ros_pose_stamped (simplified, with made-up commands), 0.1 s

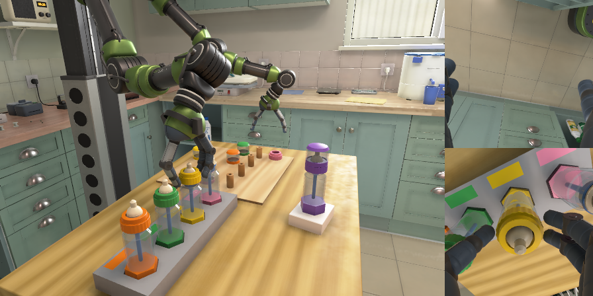R 522 -551 998, 1 2 -100, 48 88 3, 52, tips 0 -35 145, 12 34 146, -12 34 146. L 601 220 895, 0 0 -100, -100 0 0, 126, tips 0 75 145, 12 -74 147, -12 -74 147. Base. Camera 748 -1087 1262, -26 91 -33, 96 26 -2
right_pose: {position: {x: 0.5219, y: -0.5509, z: 0.9983}, orientation: {x: 0.249, y: 0.968, z: 0.013, w: 0.002}}
right_gripper: {position: 0.0519}
right_thumb: {thumb_x: 0.0000, thumb_y: -0.0350, thumb_z: 0.1449}
right_index: {index_x: 0.0115, index_y: 0.0342, index_z: 0.1461}
right_middle: {middle_x: -0.0115, middle_y: 0.0336, middle_z: 0.1463}
left_pose: {position: {x: 0.6012, y: 0.2199, z: 0.8955}, orientation: {x: 0.707, y: -0.707, z: -0.002, w: 0.001}}
left_gripper: {position: 0.1261}
left_thumb: {thumb_x: 0.0000, thumb_y: 0.0752, thumb_z: 0.1454}
left_index: {index_x: 0.0115, index_y: -0.0741, index_z: 0.1465}
left_middle: {middle_x: -0.0115, middle_y: -0.0741, middle_z: 0.1465}
base: {forward: 0.0000, left: 0.0000, turn_left: 0.000}

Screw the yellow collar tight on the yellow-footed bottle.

right_pose: {position: {x: 0.5218, y: -0.5513, z: 0.9993}, orientation: {x: -0.040, y: 0.999, z: 0.013, w: -0.002}}
right_gripper: {position: 0.0540}
right_thumb: {thumb_x: 0.0000, thumb_y: -0.0361, thumb_z: 0.1450}
right_index: {index_x: 0.0115, index_y: 0.0350, index_z: 0.1461}
right_middle: {middle_x: -0.0115, middle_y: 0.0348, middle_z: 0.1463}
left_pose: {position: {x: 0.6010, y: 0.2201, z: 0.8955}, orientation: {x: 0.707, y: -0.707, z: -0.002, w: 0.001}}
base: {forward: 0.0001, left: 0.0000, turn_left: 0.000}
